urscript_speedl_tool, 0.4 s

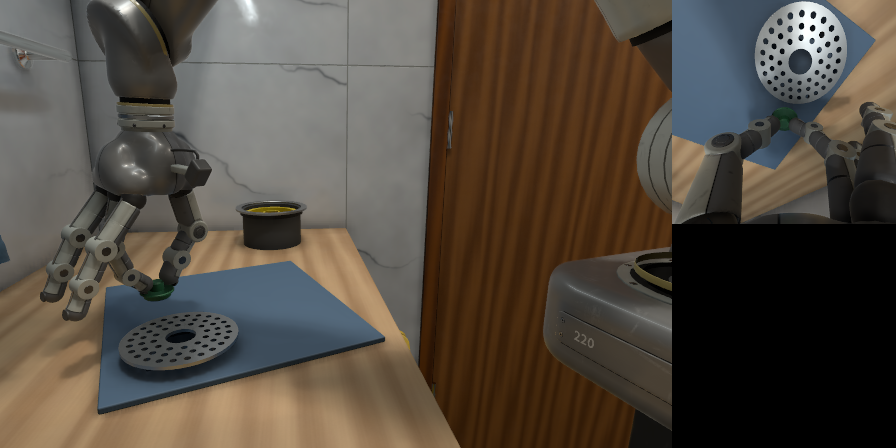R -224 183 509, -5 100 4, -62 0 -78, 11, tips 0 -17 176, 30 105 171, 0 17 178, -30 105 171. Base. Camera 262, 0 23 97, 100 0 0

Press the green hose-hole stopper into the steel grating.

speedl(in_tool([0.166, 0.039, 0.012, 0.00, 0.00, 0.00]), a=5)
rq_move(255)
set_thumb([0.000, 0.000, 0.000])
set_index([0.000, 0.000, 0.000])
set_middle([0.000, 0.000, 0.000])
set_ring([0.000, 0.000, 0.000])
set_base([0.000, 0.000, 0.000])
